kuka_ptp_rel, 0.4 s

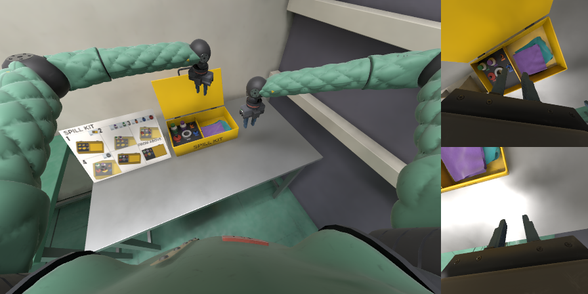R joints 98 48 -114 114 -94 71 -131, 696 -211 213, 0 0 -100, 30 -96 0, 34. L joints 90 27 -94 93 -103 85 43, 863 27 314, 21 7 -98, -40 -91 -15, 30. Torso joints 806. Base. Head -5 52. Camera 142 -9 757, 61 -5 -79, -9 -100 0

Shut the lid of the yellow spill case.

R: PTP_REL {A1 1.30, A2 6.87, A3 -1.47, A4 0.95, A5 -0.18, A6 -0.05, A7 -6.00}
R: GRIP(37.6)
L: PTP_REL {A1 5.21, A2 1.43, A3 -1.60, A4 1.32, A5 -3.22, A6 -0.51, A7 -24.57}
L: GRIP(34.0)
SET_torso({t1 -1.7})
